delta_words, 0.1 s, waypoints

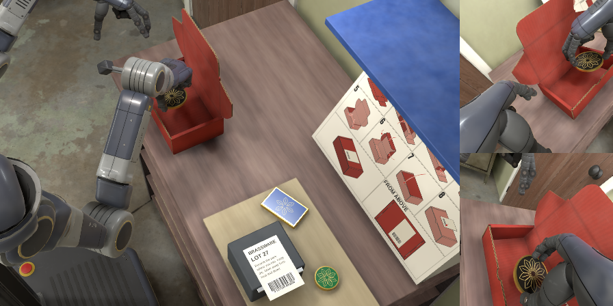R -139 1004 807, 3 100 4, 30 -5 95, 60, tips 15 9 124, 23 82 125, 6 85 125, -10 43 56, -22 42 51. L -263 972 968, 3 97 -25, -99 0 -12, 96, tips 15 12 123, 23 -106 124, 6 -106 125, -10 -40 66, -22 -39 59. Base. Camera 1878, 0 84 54, 100 0 0

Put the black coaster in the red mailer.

R left 15 down 22 away 48 tipaway 1 cw 3 close 15t502521497i499491499m500488498r499500500l500500500 L right 1 near 1t500500501i500500500m500500500r500500500l500500499 B500499500
